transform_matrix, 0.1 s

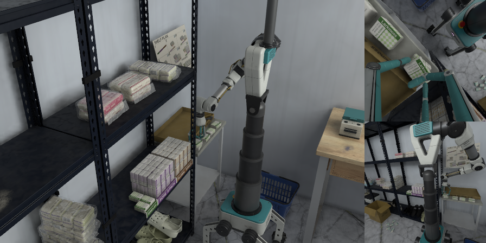R 382 -81 723, 0 0 -100, -32 95 0, 77, tips 0 -49 199, -31 -18 157, -43 25 199. Base. Camera -543 1920 2117, 41 -77 -49, -89 -46 0
matrix: -0.949 -0.316 0.000 0.382 -0.316 0.949 -0.001 -0.081 0.000 -0.001 -1.000 0.723; gripper: 0.077; thumb: 0.000 -0.049 0.199; index: -0.031 -0.018 0.157; middle: -0.043 0.025 0.199
base: 0.000 0.000 0.000

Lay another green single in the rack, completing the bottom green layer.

matrix: -0.948 -0.317 0.002 0.382 -0.317 0.948 0.001 -0.081 -0.003 0.001 -1.000 0.715; index: -0.031 -0.017 0.157
